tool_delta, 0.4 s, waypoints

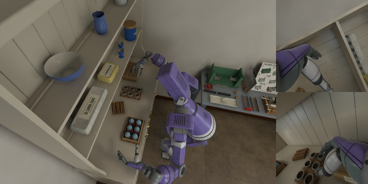R -7 1055 1001, -6 57 -82, -100 0 7, 43, tips 15 19 124, 24 78 126, 6 76 125, -10 40 66. L -64 973 277, -33 -11 94, 94 -12 31, 96, tips 15 12 123, 21 -106 124, 4 -106 125, -13 -107 122. Base. Camera 1197, 0 80 60, 100 0 0

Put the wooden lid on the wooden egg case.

R443542424490500507494t500502500i500495500m500496500r500500500 L500500500 B500500500
